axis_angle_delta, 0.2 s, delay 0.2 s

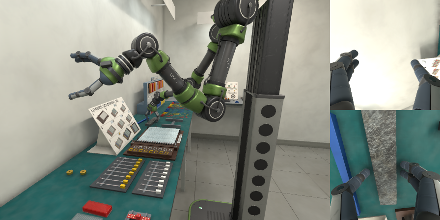R 609 -467 20, 0 0 -100, -99 10 0, 68, tips 0 -43 145, 12 42 146, -12 42 147. L 585 494 458, 98 14 -13, -19 51 -84, 119, tips 0 69 145, 12 -67 146, -12 -67 147. Base. Camera 203 974 481, 19 -95 -24, -98 -20 0

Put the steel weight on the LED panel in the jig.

right position: 0.0 0.0 -0.3; rotation: -0.44 -0.90 0.01 0.1; gripper: 6.6; thumb: 0.0 0.2 0.0; index: 0.0 -0.2 0.0; middle: 0.0 -0.2 0.0
left position: 0.0 0.0 0.0; gripper: 11.9; thumb: 0.0 0.0 0.0; index: 0.0 0.0 0.0; middle: 0.0 0.0 0.0
base: 0.0 0.0 0.0
